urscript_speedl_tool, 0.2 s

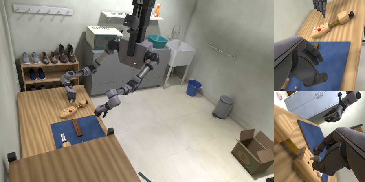R -407 1111 1390, 2 83 -56, 81 -34 -48, 5, tips 15 32 124, 22 59 125, 5 45 63, -12 43 55, -28 40 51. L -110 1058 1189, 0 100 0, 97 0 -26, 29, tips 15 -25 124, 22 -69 125, 5 -69 125, -11 -40 66, -27 -38 60. Base. Camera 1200, 10 54 84, 98 -18 0

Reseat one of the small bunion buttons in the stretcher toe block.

speedl(in_tool([-0.046, 0.039, 0.015, -0.36, -0.69, -0.72]), a=5) # right
rq_move(255) # right
set_thumb([0.000, 0.000, 0.000]) # right
set_index([0.000, 0.000, 0.000]) # right
set_middle([0.000, 0.000, 0.000]) # right
set_ring([0.000, 0.000, 0.000]) # right
set_little([0.000, 0.000, 0.000]) # right
speedl(in_tool([0.000, 0.000, 0.000, 0.00, 0.00, 0.00]), a=5) # left
rq_move(179) # left
set_thumb([0.000, 0.000, 0.000]) # left
set_index([0.000, 0.000, 0.000]) # left
set_middle([0.000, 0.000, 0.000]) # left
set_ring([0.000, 0.000, 0.000]) # left
set_little([0.000, 0.000, 0.000]) # left
set_base([0.000, 0.000, 0.00])
